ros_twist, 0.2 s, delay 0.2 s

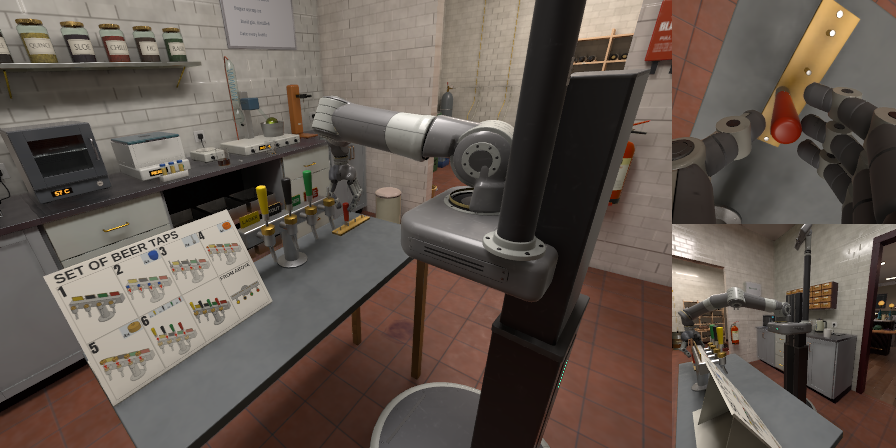R 694 -227 906, -3 -2 -100, -87 -50 4, 32, tips 0 -29 175, 30 26 178, 0 26 178, -30 25 178. Base. Camera -190 668 1392, 66 -62 -42, -70 -71 -6

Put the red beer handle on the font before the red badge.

twist: {linear: {x: 0.000, y: 0.000, z: 0.000}, angular: {x: 0.00, y: 0.00, z: 0.00}}
gripper: {position: 0.011}
thumb: {thumb_x: 0.000, thumb_y: -0.018, thumb_z: 0.001}
index: {index_x: 0.000, index_y: 0.000, index_z: 0.000}
middle: {middle_x: 0.000, middle_y: 0.000, middle_z: -0.002}
ring: {ring_x: 0.000, ring_y: 0.002, ring_z: -0.001}
cmd_vel: {linear: {x: 0.000, y: 0.000}, angular: {z: 0.00}}
